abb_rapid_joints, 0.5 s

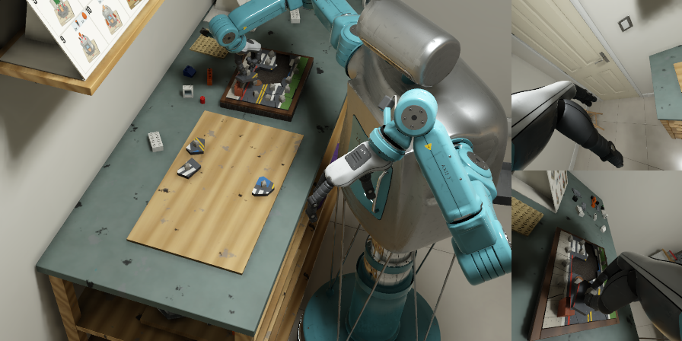R joints 100 99 -111 104 -103 109 -14, 215 -591 120, 1 1 -100, -94 -33 -1, 4, tips 16 32 124, 16 59 125, 7 44 72. L joints 130 59 -62 105 95 -115 46, 387 310 532, 0 0 -100, -100 0 0, 96, tips 15 12 123, 21 -106 124, 4 -106 125. Torso joints 328. Base. Camera 865 1055 1509, -27 -64 -72, -93 37 2
T_ROB_R: MoveAbsJ [100.5,99.2,-110.8,104.1,-102.9,109.5,-14.0], vmax, fine, tool0;
T_ROB_R: g_MoveTo 4.4;
T_ROB_R: Set_thumb [15.6,31.8,123.7];
T_ROB_R: Set_index [15.7,58.8,125.0];
T_ROB_R: Set_middle [6.5,43.6,72.1];
T_ROB_L: MoveAbsJ [129.6,59.2,-61.8,104.6,95.0,-114.8,46.0], vmax, fine, tool0;
T_ROB_L: g_MoveTo 96.0;
T_ROB_L: Set_thumb [15.2,12.0,123.1];
T_ROB_L: Set_index [21.2,-105.7,124.2];
T_ROB_L: Set_middle [4.1,-106.2,125.3];
Set_torso [328.0];
Set_base [0.0,0.0,0.0];

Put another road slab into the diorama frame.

T_ROB_R: MoveAbsJ [93.1,113.8,-110.7,105.6,-119.9,94.9,-40.1], vmax, fine, tool0;
T_ROB_R: g_MoveTo 2.6;
T_ROB_R: Set_thumb [15.9,32.2,124.2];
T_ROB_R: Set_index [15.5,57.8,124.6];
T_ROB_R: Set_middle [6.5,43.4,72.4];
T_ROB_L: MoveAbsJ [129.6,59.2,-61.8,104.5,94.9,-114.8,45.9], vmax, fine, tool0;
